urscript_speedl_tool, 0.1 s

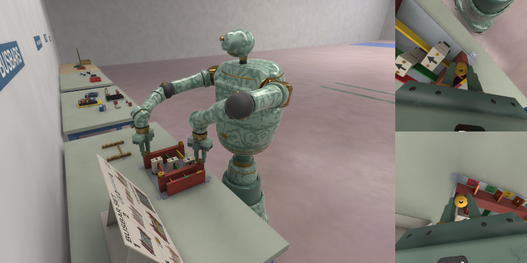R -283 581 973, 0 100 0, 48 0 88, 26. L 0 580 892, 0 100 0, 88 0 -48, 26. Base. Camera 1532, -1 43 90, 100 2 0

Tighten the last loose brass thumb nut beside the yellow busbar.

speedl(in_tool([0.000, 0.000, 0.000, 0.00, 0.01, 2.00]), a=5) # right
rq_move(212) # right
speedl(in_tool([0.000, 0.000, 0.000, 0.00, 0.00, 1.93]), a=5) # left
rq_move(212) # left
set_base([0.000, 0.000, 0.00])
